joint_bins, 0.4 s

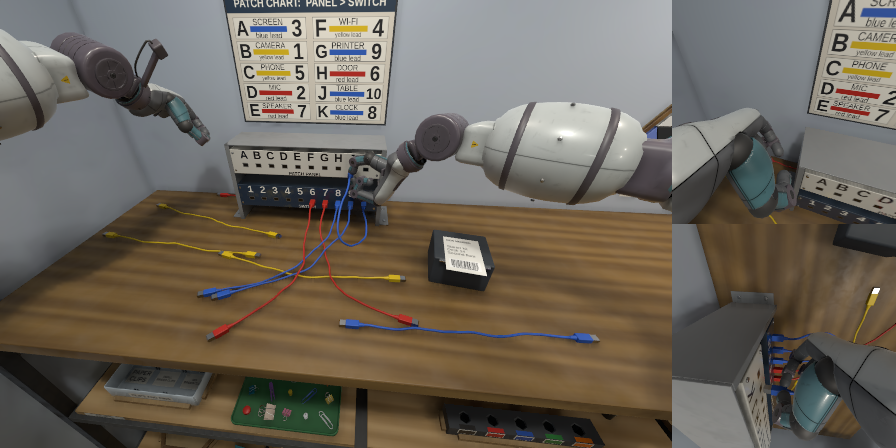R joints 130 50 -94 99 -80 42 -2, 891 -92 172, 64 77 -10, -15 0 -99, 1, tips 26 40 134, 30 65 135, 9 56 78. L joints 143 49 -102 81 -94 46 -112, 979 256 251, 19 -53 -83, -94 -34 -1, 14, tips 24 -34 133, 26 -82 135, 9 -54 93. Torso joints 290. Base. Head -5 34. Camera 264 -8 458, 83 -7 -56, -9 -100 0

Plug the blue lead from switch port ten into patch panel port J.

128 128 128 127 126 128 127 0 128 133 126 129 124 124 128 128 129 128 128 128 128 128 128 128 30 128 128 128 128 128 128 128 128 128 128 128 128 128 128 128
